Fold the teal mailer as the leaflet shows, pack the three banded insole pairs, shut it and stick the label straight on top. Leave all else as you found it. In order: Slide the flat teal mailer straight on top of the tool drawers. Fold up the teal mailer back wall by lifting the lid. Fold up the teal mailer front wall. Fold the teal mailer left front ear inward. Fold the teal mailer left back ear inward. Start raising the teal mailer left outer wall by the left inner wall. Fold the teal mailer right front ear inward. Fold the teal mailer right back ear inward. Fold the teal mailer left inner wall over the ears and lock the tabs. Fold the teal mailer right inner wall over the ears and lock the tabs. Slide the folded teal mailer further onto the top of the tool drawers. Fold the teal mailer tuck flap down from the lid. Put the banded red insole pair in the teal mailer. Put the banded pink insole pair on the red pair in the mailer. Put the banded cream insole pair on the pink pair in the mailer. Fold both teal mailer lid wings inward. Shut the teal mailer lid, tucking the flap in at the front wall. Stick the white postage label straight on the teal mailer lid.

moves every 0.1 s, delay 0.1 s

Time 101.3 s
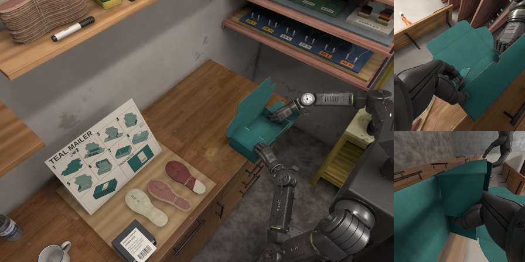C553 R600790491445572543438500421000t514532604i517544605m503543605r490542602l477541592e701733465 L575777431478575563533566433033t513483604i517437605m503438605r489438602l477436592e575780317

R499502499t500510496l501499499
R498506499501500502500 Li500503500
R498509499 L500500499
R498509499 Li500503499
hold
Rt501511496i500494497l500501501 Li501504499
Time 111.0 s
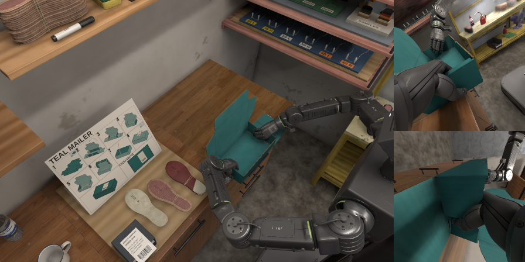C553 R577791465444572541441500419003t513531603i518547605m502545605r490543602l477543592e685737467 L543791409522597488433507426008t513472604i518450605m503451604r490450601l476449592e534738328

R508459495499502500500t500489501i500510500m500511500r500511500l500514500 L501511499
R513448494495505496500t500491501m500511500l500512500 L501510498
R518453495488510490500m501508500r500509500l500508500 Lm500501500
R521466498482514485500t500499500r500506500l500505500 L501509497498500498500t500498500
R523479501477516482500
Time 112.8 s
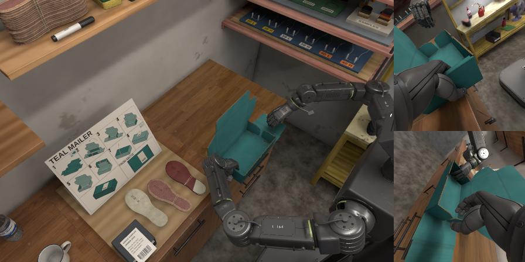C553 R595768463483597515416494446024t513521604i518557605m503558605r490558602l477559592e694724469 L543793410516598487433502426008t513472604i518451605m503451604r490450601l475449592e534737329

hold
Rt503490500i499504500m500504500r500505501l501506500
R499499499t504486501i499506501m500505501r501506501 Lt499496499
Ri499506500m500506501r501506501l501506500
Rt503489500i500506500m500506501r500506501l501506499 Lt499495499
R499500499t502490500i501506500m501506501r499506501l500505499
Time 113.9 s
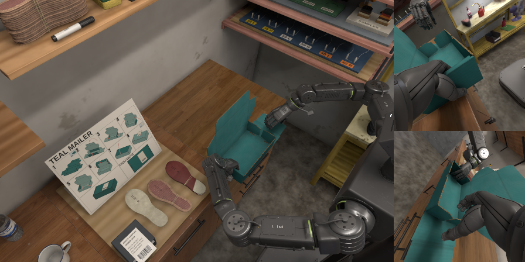C553 R594768463483597515416494446066t519495605i518573606m504573608r489574604l476574590e693724469 L543793409516598487433501426008t513471604i518451605m503451604r490450601l475449592e534737329

Rt499491497i500506499m500506500r500506499l499505498 Lt500495498
Rt499492497i500506499m500506500r500506499l499505498
Ri500506499m500506500r499506499l499505498
R501500500499500499500i501506499m500506500r499506499l499505498 L501507497t500498499i500498500m500498500r500497500l501497500
R510501504495502497500i501506498m500506499r499506499l499505498 L501506497t500505499i500490500m500491500r500491500l500490500
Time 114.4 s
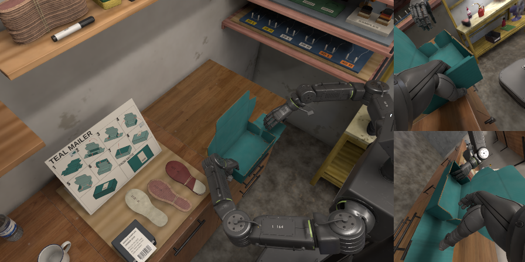C553 R594768463483597515416494446081t517483601i519582604m504582608r488584603l475582588e693724469 L543793409516598487433501426008t513471604i518451605m503451604r490450601l475449592e534737329

R521503509491504494500i500506498m500506499r500506498l499505498 L501504497t499513500i500485500m500487501r500488501l501486500
R532506512488506493500i500506498m500506499r500506498l499505498 L501502497t499521500i500482500m500483501r500485501l500484500
R538510513487507493500i500506498m500506499r500506498l498505497 L501500497t500522501i500482500m500484501r500483501l502485500
R541515511488508494500i501506498m500506499r500506498 L501495497t501520501i500482500m500482501r500485501l501485498
R543519510489508494500i501506498m500506498r499506498l499503498 L501488497t501518500i500484500m500480500r500484500l502486496
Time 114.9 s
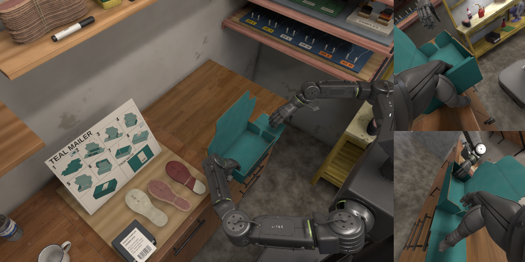C553 R605771467491600501412493453081t517482601i520592601m504592607r488593600l473590584e700723468 L543793409517597486433501426052t512494604i518427606m503430605r490429603l475427592e534737329

R543523508492507496500i501506498m500506498r499506498l499504497 L500469498t500514499m500483500r500486499l501490496e495485497
R543525506493507497500i500506498m500506498r499506497l499504497 L501452501500499499500i500493498r500490499l501493497e492477498
R543527505494507498500i500506497m500506498r500506497 L507445513502496503500r500493499l500494497
R543527505494507498500i500506497m500506498r500506497l499503497 L514452530505493506500
R542527506495507498500i501505497m500506498r500506497l499503497 L521469549509488510500
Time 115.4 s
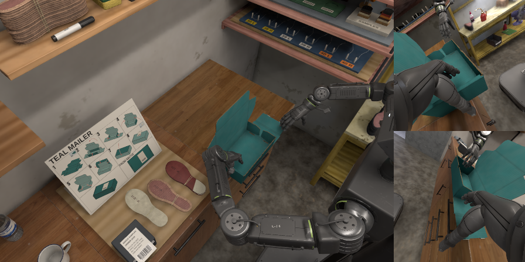C553 R624782470496599490407492464081t517482601i520601598m504601604r487603596l471595580e712719463 L544777411517598487435501424080t512510603i518414605m503411606r489411602l477414587e532730328

R541528507495507498500i501505497m500506497r499506497l499503497 L525488560511486512500
R537531506495506498500m500506497r499505496l499504496 L523515555511487511500e508503530
R532534504496505498500i500503498m500506497r499505496l499504496 L518539541509490509500
R523537502497504499500i500502498m500506497r500505496l499504496 L511556522506494505500
R516539501i500502498m500506496r500505496l499504496 L505561509
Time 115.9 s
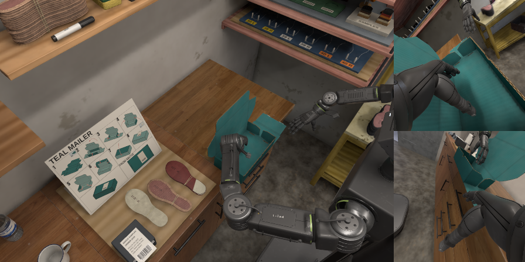C553 R640795472497598483404492473081t517482601i521608594m504611599r486612590l469601575e719715459 L553779433504600501448503415080t512510603i518415605m503411606r489410602l477412586e534728339

R508538499499501499500i500503498m500506496r500505496 L501553501
R501534500i500504497m500506496r500504496 L500541498
R489522504m500505496r500503497l499501499 L501524498
R479510510i500502498m500505496r500502498l499501498 L500515497500500501500
R470502515i500502498m500505495e478515509
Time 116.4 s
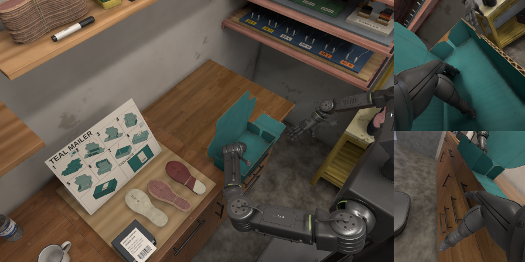C553 R641809473497598481404492475081t517482601i521611592m504620593r486618585l468604571e715722460 L554794435502600504450505414080t511513602i518415605m502412605r489410602l477412586e538737342

R468497516m500504497l499501498 Lt502497501m502498500
R476484511m500503498l499501498 Lt502496501i500495498
R487469506r500501500 L499514496
R493456501500497502500m500502498r499500500 Lt501495502i500494498m500497501
R493450499499493504500m500503497r499501500l500501498 Lt501494502
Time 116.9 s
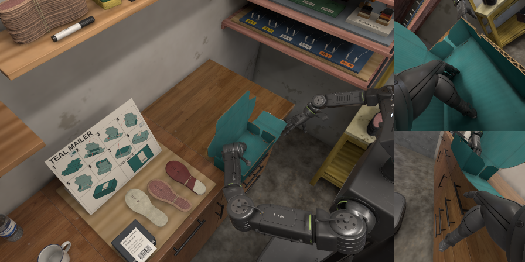C553 R632803478497598481404492475081t517483601i521611592m504625589r486620584l468603572e709725463 L553794435501600504450504414080t513513602i518413605m504411604r489410602l477412586e538737342

R487451496498490505500m499504496r499502498 Lt501494502
R479453494498488506500m499504495r500502498 Lt501494502i499500500m501497502
R470459492497488506500m499504495r500502498l500501498 Li500502501
R464464490497488506500r500502498 Lt502493502
R458471488497488506500m501503497
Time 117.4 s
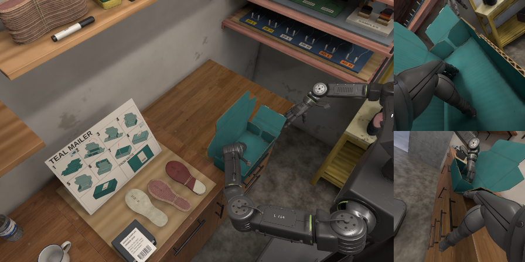C553 R624783476493597479409484460081t517483601i521611592m503628586r485621583l468602573e710721464 L553794435501600504450504414080t512512603i518410604m504411605r489410602l477412586e538737342

R456477485497489505500m502502498r500502498l499501498e469508511
R456485483497489505500m502500500r500502498
R460490483497491504500m502500500 Lt501493502m500497500
R472495488498494503500m501500500r500502498l500501498
R485498494m500500501 Lt501492502
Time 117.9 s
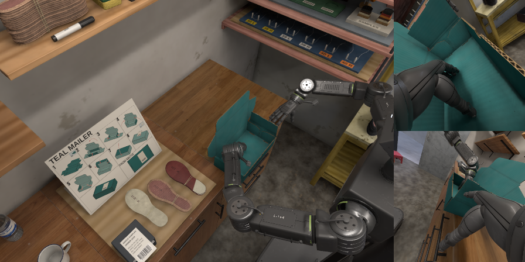C553 R607775470489596473418476448081t517483601i521611591m505629586r485623580l468602574e697725468 L553794435501600504450504414080t513512603i518411604m504411605r489410602l477412586e538738342

Rm498500501
Rm496500500r500502498l499501498
Rm495502498 Lt501491502
Lt501492502
Rr500499501l500501498
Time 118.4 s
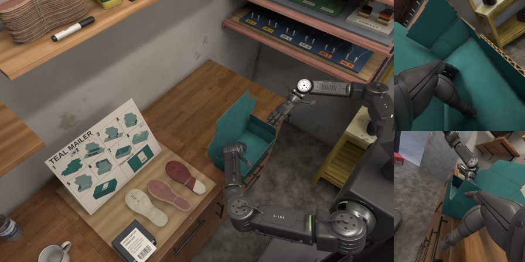C553 R605775469489595473419475447081t517483601i521611591m501628588r485625578l469601575e694726469 L553794435501600504450504414080t512512603i518411604m504410605r489410602l477412586e538737342

R499501501m501502498r500498502 Lt501494501
Rm504502498r500498503 Lt501495501m500497501
Rm505502498r500498502l499501498
Rm505502498
R498500500m505502498
Rl500502498 Lm499498500
Ri500502498m502502498 Lt501495501
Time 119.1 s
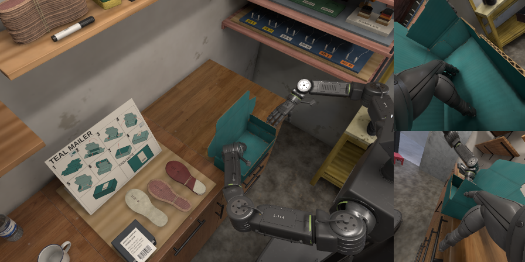C553 R605775469489595473419475447081t517483601i521612591m505630585r485622582l469600576e694726469 L553794435501600504450504414080t513512602i518411604m504410605r489410602l477412586e538737342

Rm499502498
R496499498500499500500t496511504i497480512m498476517r504467520l507486511
R488495495500498500500t496517504i496468515m497449521r505458521l508479515
R480492491500497501500t497517503i497471511m498451517r504463514l506480513
R475490489499497501500t499512500r501481503 Lm500498501
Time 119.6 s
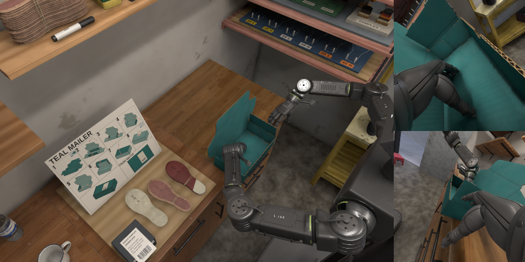C553 R604774469489595472419475446081t514491604i518592603m504606602r488595599l475590584e693726469 L553794435501600504450503414080t512512602i518411604m503410605r489410602l477412586e538737342

R473490487499497501500t500508500i500493499m500490500r500488500l501495502
R473489487499497501500i500493499m500496500r500495500l500495502
R474491487499497501500t500504499i500498500m500495500r500495500
R475496486498495502500t500501500i500496500m500497500r500498500l500495501
R477503486498493503500i501500500m500499500 Lm500499501
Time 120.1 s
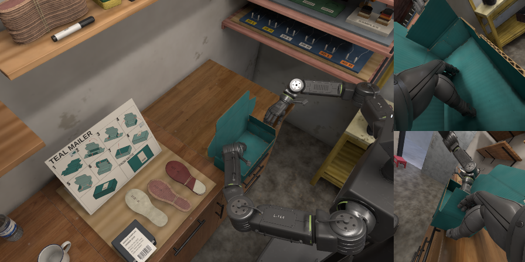C553 R593770464489595471422473443054t513506605i517572606m503572606r490573602l477576591e684728470 L553794435501600504450504414080t513512602i518411604m503410605r489410602l477412586e538737342

R479512486497491504500t500505500i500498500m500498500e475510498
R482520487496490504500t500502500i500503500m500501500
R484525489496489504500i500504500
R487525492497491504500m500505501
R491517495498494502500i500501500m500506501
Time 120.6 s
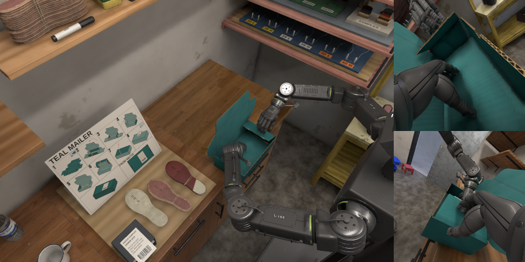C553 R585774458488593465432466435047t513509605i518570606m503567605r490571602l477573592e673732470 L553794435501600504450504414080t513512602i518411604m503410605r489410602l477412586e538737342

R496509498
R499503499500499500500m500503500
R499502500t500503500m500499500r500496500l500497500
Rt500508500i500497500m500497500r500495500l500495500
Rt500513499i500494500m500495500
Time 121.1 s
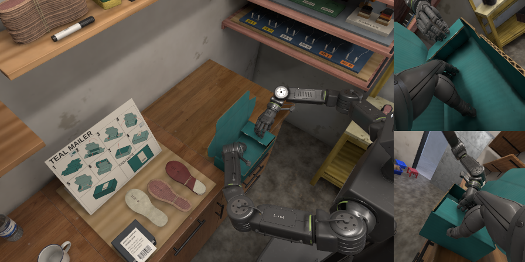C553 R583778457487592463436464432052t513507605i518571606m503572605r490569602l477571592e670735469 L553794435501600504450504414080t513512602i518411604m504410605r489410602l477412586e538737342

R499502500501500499500t501517498i500493499m500494499
R500507501504499495500t501522497i500492499m500493499
R500513501507498491500t501521496i500494499
R499517501510498487500t501524495i500491499m500491499r500494500l500496500 Lm499499500
R498520499511498486500t501519496m500491499r500493500l500494500
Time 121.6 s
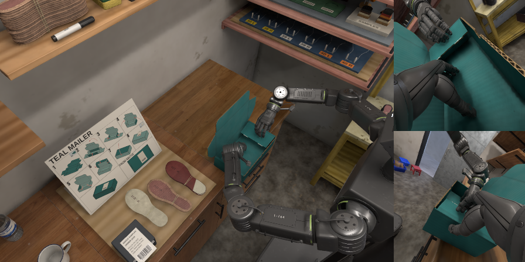C553 R584780458494594467435471429035t514517604i518561605m504567605r490567602l477567592e669735469 L553794435501600504450504414080t512512602i518411604m503410605r489410602l477412586e538737342

R497521498512499485500t500513498i500495499
R496521497512500485500i500496499r500498500
R496520497512500485500t500513497m500499500r500498500e481493499 Lt502494501
R496517497510500487500t500517496i499494499m500497500l500496500e482493499
R497512498507500491500t500515497i499495500m500498501 Lm500499501
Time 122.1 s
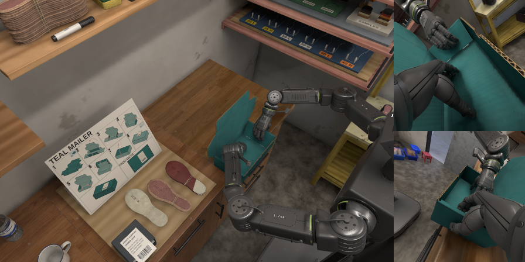C553 R584787459515597483433498426026t513520604i518557604m504560604r490560602l477562592e662732469 L553794435501600503450503414080t512512602i518411604m503410605r489410602l477412586e538737342

Rt500512497i500498500m500497500r500498500
Rt500508499i500502501m500499501 Lm500499502
Rt499505499i500503500m500501500l500499500
Rt499503500i500504501
Rt500505499i500502500
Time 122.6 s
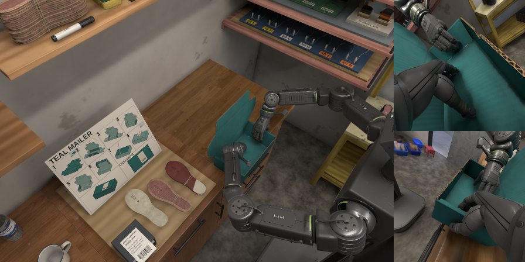C553 R584789458521597488433505426026t513519604i517557604m504558605r490559602l477558592e659731469 L553794435501600504450504414080t512512602i518411604m503410605r489410602l477412586e538737342

R500503501498499502500t501517496i500495499m500498500r500499500
R502502503496498504500t502528490i500488496m500494498r500496499 Lm500500501
R504502504493497506500t503530489i500488497m500493498
R503501503491495506500t502529489i500488497m500492498r500495499l500498500
R503500503490494507500t502528489i499487496m500491498r500495499
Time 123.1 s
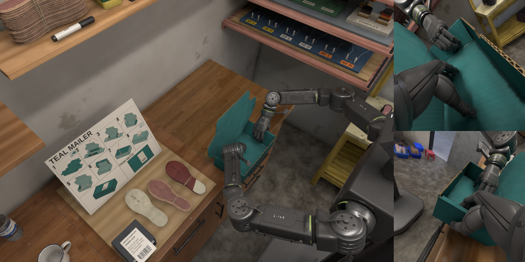C553 R585789459516597484435498424020t514524603i518555604m503557604r489558602l477557592e660732469 L553794435501600504450504414080t513512602i518411604m504410606r489410602l477412586e538737342

R502500503489494508500t502528488i499483494m500489496l500497500e501506497
R503500502489495508500t502529487i499482493m501489496r501495499l500496500e499503499
R502500502489496508500i500483494m501490497r501496499
R500499501490498507500r500498500l500497500 Lm499500500
R499498500491499507500t502525489i501487495m500495499r500498500l500497500
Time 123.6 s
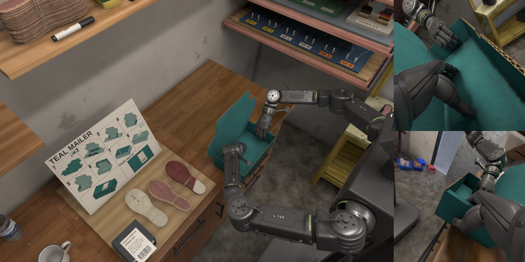C553 R586789461507595470442479421004t513531602i516548603m504548603r490551601l476552592e660734468 L553794435501600504450504414080t513512602i518411604m504410605r489410602l477412586e538737342

R499498499493500505500i501486494
R499498499496500503500t502525488m500495498l501498500 Lm499500501
Rr500498500l501498499
Rt502526487
Rl500499500 Lt501494501
Rt501522490i497487494m500496498r500499500
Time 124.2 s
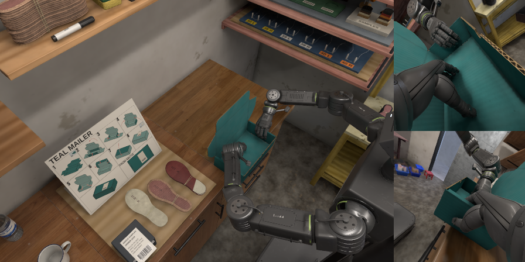C553 R586789461502593464444471423004t514531603i520548604m504547603r490549601l477549591e660736467 L553794435501600503449504414080t513512602i518411604m504410605r489410602l477412586e538737342

R498502498505502496500t500510496i499495498m500498499
R498506498511505491500t500501500i501500500m500499500
R498510498516506488500t500501500r500501500 Lm498501502
R498513498517504487500m500499500e496487503 Lt501494502
R498512499513502491500i500499500
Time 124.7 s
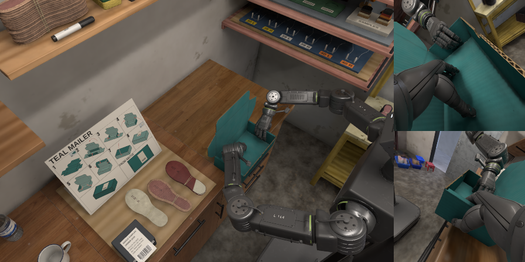C553 R586791460511596476438487423007t514529603i520549604m504548604r490548601l477549592e661734468 L553794435501600504449504414080t512512602i518411604m503410605r489410602l477412586e538737342

R498511500t499500500i499501500m500503501r499503501l500504500
R499511500502500497500i498503501m500502501r499499501l500501500
R500511500t499505499i498501500m500500501r500497501l500498500 Lm500501501
R500511501t500511497i498497499m500498499 Lt502494501
Rt500514496i499495499m500497499r500498500l501498500
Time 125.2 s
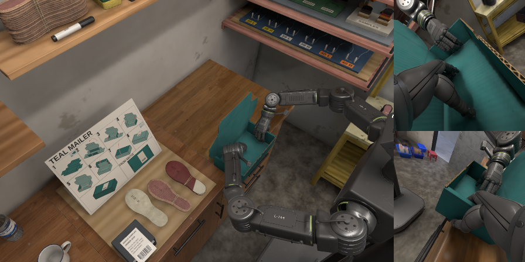C553 R586793460515598485437498422009t514528604i518550604m504549605r489548602l476549592e659731468 L553794435501600504449504414080t512512602i518411604m502410606r489410602l477412586e538737342

Rt500512496
Rt500510497i500498500m500499500r500498499 Lt503495501m501502501
Rt500507498i501500500
Rt499505499i500501500m500501500r500499500
hold
Rt499503499i500502500 Lt504495502
Rt499502500i500502501 Lm501503501
Rt499501500i500502501m500501501
Rt499502499 Lt504494501
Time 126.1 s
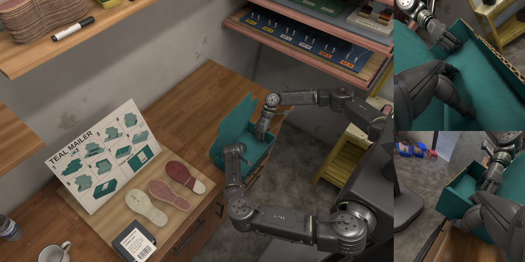C553 R586793460515598486437498422009t514528604i517550605m504549604r489546602l476548592e659732468 L553794435501600504450504414080t512512602i518411604m503410605r489410602l477412586e538737343

Rt499502499 Lt504495501m502502501
Rt499501499i500501500
Rt499501500 Lt504494501
hold
Rt500504499i500499500
Lt504495501
Rm499500500l501499500 Lm501504501
hold
Rt500502500
Lm501504502
Rt500501500i500501500 Lm501505502
R501508501 L501513498t503490504i500502501m501506501r500503500l500501501
R502504501t499500500m501502501r500502500l500503500 L501501498t501483503i500507501m500510500r500508500l500506503
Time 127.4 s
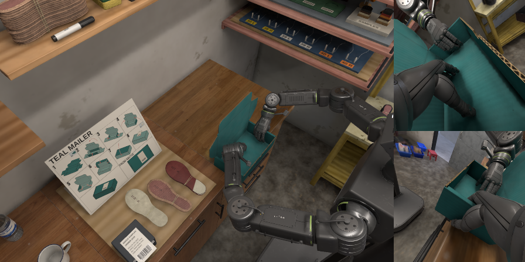C553 R586793460514598486437498422010t513527605i517551605m503549605r489546602l476547592e659732468 L553794435501600504450503414080t512511602i518411604m503409605r489410602l477412586e538737343

R502500500t499498500i500503500m500505501r500506500l500506500 L502485496t501480503i500512501m500513501r500512500l500509504
R502495500t499496500i500504500m500506500l501507500 L503465496t501483502i500512500m501514501r500512500e490481491
R502491499m500505500r500508500l501507500 L504447495t500488500i500511500m500512500r500512500l500506503
R503491498r500505500l501506500 L501443486500502499500t500491500i500511500m500512500r500512500l500509502
Rl500504500 L495449475498505498500t500491500i500511500m500512500r500511500l500509502
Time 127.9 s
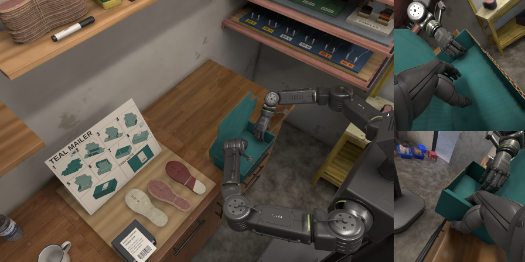C553 R586791461517597484437498422019t512524605i517555605m503555605r489554602l477555592e660731469 L554783434502600503449504414052t512492605i518428605m503427605r490428602l477422591e535732340

R502497498 L484466462497508497500t500496500i500502500m500501500r500504500l500508500
L475483453496511496500t501481496i500509499m500504499r500504500l500507500
R500500499 L470498449495512496500t500499500i500503500m500503500r500502500l500502500
L471508450495512496500t500495499i500505499m500504499l500502500e497502471
L479523463496509497500t500507501i500499500m500502500e500507481
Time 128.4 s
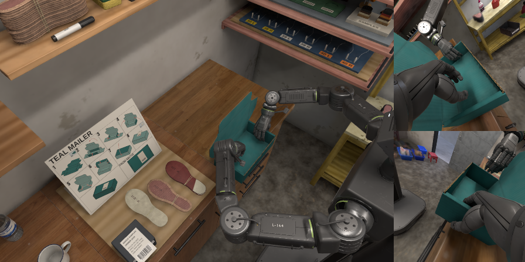C553 R586790461517597484437498422020t512523605i517555605m503555605r489556602l477558592e660730469 L545772417506600498439502421029t513479604i518439605m503436605r490437602l477434592e531727328

L489537478e503514493
L497545491e505519502
L500544497e506519505
L501531499
L501516499
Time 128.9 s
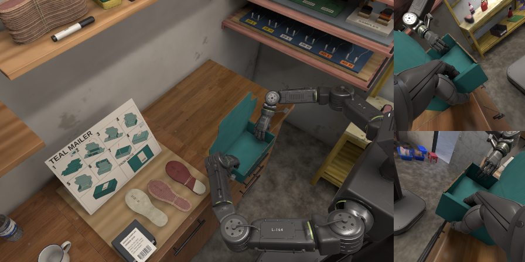C553 R586790461517597484437498422020t512523605i517555605m503555605r489556602l477558592e660730469 L541787410508600495434502425034t513484604i518438605m503437605r490437602l477435592e532732324

hold
hold
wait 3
R501499499
R502499498
hold
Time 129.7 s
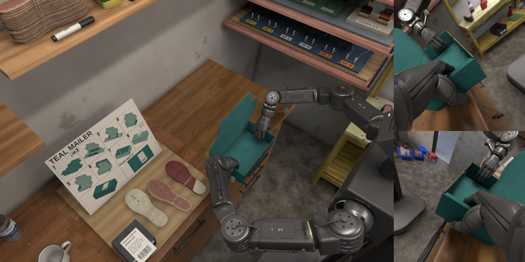C553 R586790460517597484437498422020t512523605i517555605m503555605r489556602l477558592e660730469 L541789410508600495434501425034t513484604i518438605m503437605r490437602l477435592e532734324

hold
hold
Rt500502500i500499500m500498500r500499500l500498500 Lt500498500i500501500m500501500r500502500l500502500
Rt500506500i500496500m500495500r500495500l500495500 Lt500495500i500504500m500505500r500505500l500505500
Rl500495500 L501500499r500505500l500505500
Rt500505500i500496500m500495500r500495500l500495500 Lt500495500i500504500m500505500r500505500l500505500
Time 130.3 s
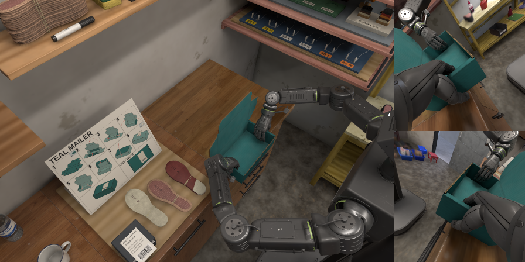C553 R586790460517597484437498422014t512526605i517553605m503552605r489553602l477555592e661730469 L541789410508600495434501425028t513481604i518440605m503440605r490440602l477438592e532734324

Rt500505500i500496500m500495500r500495500l500495500 Lt500496500i500504500m500505500r500505500l500505500
Rt500505500i500496500m500495500r500495500l500495500 Lt500496500i500504500m500505500r500505500l500505500
Rt500500499i500495500m500500499r500495500l500495500 Lt500496500i500504500m500505500r500505500l500505500
Rt500500499i500495500m500501499r500501500l501495500 Lt500496500i500504500m500505500r500505500l500505500
Rt501510497i500498499m500497499r500498499 Lt500496500i500504500m500505500r500505500l500505500
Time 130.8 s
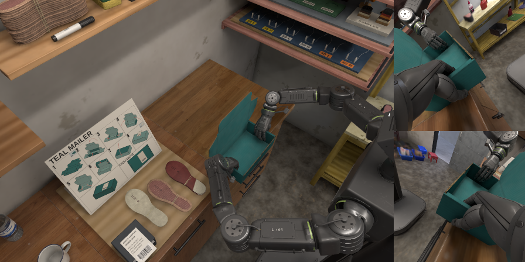C553 R586790460517597484437498422008t512528605i517548606m503548605r489547603l476547592e661730469 L541789410508600495434501425015t513475604i518446605m503448605r490448602l476446592e532734324

Rt502520494i500495498m500494499 Lt499496500i500505500m500501500r500505500l500505500
Rt503526490i499491496m501492498r501497499 Lt499496500i500505500m500499500r500500499l501505500
Ri499489495m501493497l500497499 Lt500495500i500505500r500499500l501506500
Rm501492496r501496499 Lt500498499i500501499m500501499r500501500l500502500
R501500499500501500500 Lt501490496i499505498m500504499r500501500
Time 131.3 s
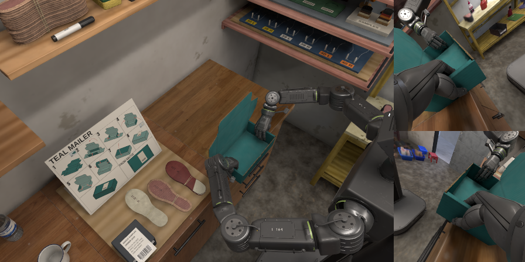C553 R586790460517597484437498422004t513531605i517548605m504547606r490547602l476546592e661730469 L541789410508600495434501425008t512471605i518451606m503448605r489450602l476453592e532734324

Rl501497499 Lt502482492i499509496m500506498r500503499l501502499
Ri500490496 Lt503479491i499511496m500506498r500504499l501503499
hold
Li500511496
L501500499
Lr501504499
R501501500
R501500505 L500500504500500500500
R501499512500501500500 L499499511
